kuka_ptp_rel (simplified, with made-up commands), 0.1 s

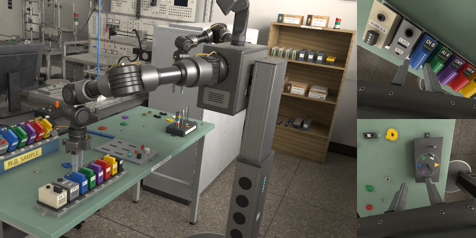R joints 110 42 -119 108 -71 9 50, 504 -321 243, 0 0 -100, -97 -24 0, 39. L joints 90 78 -113 89 -69 1 -57, 389 619 128, -1 0 -100, 38 -93 -1, 32. Torso joints 807. Base. Camera -518 1531 761, 45 -84 -31, -86 -50 9

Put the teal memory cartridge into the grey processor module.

L: PTP_REL {A1 -1.09, A2 -1.57, A3 1.26, A4 4.07, A5 -0.33, A6 -1.72, A7 10.38}
